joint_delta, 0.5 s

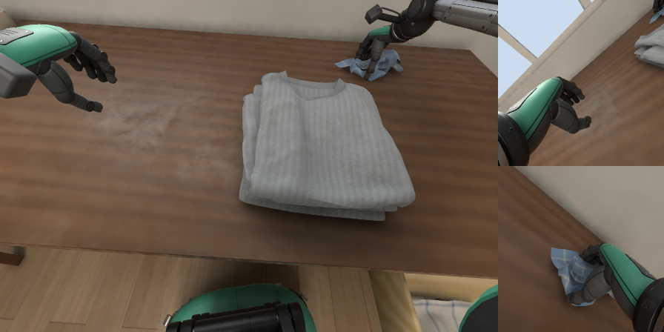R joints -67 139 56 40 111 -39 8, 748 -462 814, 3 0 -100, 98 -19 3, 83, tips 15 -3 124, 21 95 125, 4 96 125, -13 96 122, -28 97 106. L joints 39 55 -10 138 48 -76 30, 511 186 941, 33 -10 -94, -89 30 -34, 39, tips 15 -20 124, 21 -74 125, 4 -74 125, -12 -75 122, -28 -76 109. Torso joints 144. Base. Head -8 42. Camera 191 -11 1166, 54 -10 -84, -13 -99 4

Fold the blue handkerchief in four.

R495501502495502504496461t500519500i500477500m500478500r500479500l500480503 L504498497498499499500501t500500500i500500500m500500500l500501500 B500500500
